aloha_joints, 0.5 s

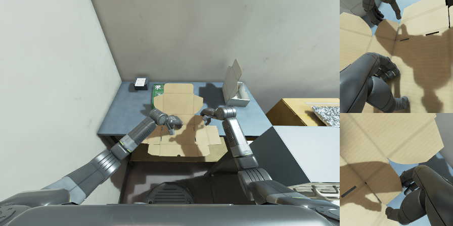R joints 20 18 -10 87 26 -68 -8, 528 -238 33, 0 0 -100, 96 28 0, 41, tips 15 19 124, 21 75 125, 4 75 125, -13 75 122, -27 77 109. L joints 32 9 -46 81 37 -62 -15, 467 -34 17, 1 0 -100, -55 84 0, 50, tips 15 -14 124, 21 -79 125, 4 -80 125, -13 -81 122, -27 -83 109. Torso joints 396. Base. Head 0 50. Camera 67 0 664, 64 0 -77, 0 -100 0
[0.555, 0.158, -0.800, 1.416, 0.653, -1.080, -0.269, 0.52, 0.015, -0.014, 0.124, 0.021, -0.079, 0.125, 0.004, -0.080, 0.125, -0.013, -0.081, 0.122, -0.027, -0.083, 0.109, 0.352, 0.312, -0.173, 1.526, 0.445, -1.181, -0.139, 0.43, 0.015, 0.019, 0.124, 0.021, 0.075, 0.125, 0.004, 0.075, 0.125, -0.013, 0.075, 0.122, -0.027, 0.077, 0.109, 0.396, 0.000, 0.000, 0.000, 0.000, 0.872]

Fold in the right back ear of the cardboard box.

[0.550, 0.158, -0.802, 1.406, 0.651, -1.074, -0.272, 0.56, 0.015, -0.013, 0.125, 0.021, -0.083, 0.126, 0.005, -0.081, 0.126, -0.013, -0.080, 0.122, -0.027, -0.083, 0.109, 0.177, 0.321, -0.177, 1.809, 0.397, -1.272, -0.046, 0.43, 0.015, 0.019, 0.124, 0.021, 0.074, 0.125, 0.004, 0.075, 0.125, -0.012, 0.075, 0.122, -0.027, 0.078, 0.109, 0.396, 0.000, 0.000, 0.000, 0.000, 0.872]
